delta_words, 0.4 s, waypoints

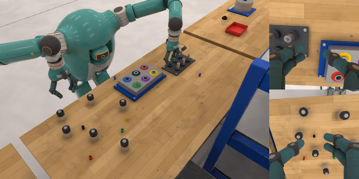R -309 631 642, -1 100 0, 68 0 73, 40, tips 0 -29 146, 12 28 146, -12 28 146. L 201 731 995, 0 100 1, -69 1 -73, 36, tips 0 27 145, 12 -27 146, -12 -26 146. Base. Camera 1700, -1 70 72, 100 2 0

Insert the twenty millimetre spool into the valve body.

R right 0t500500500i500500500m500500500 L right 57 down 3 away 42 tipaway 0 open 1t500500500i500500500m500500500 B500500500
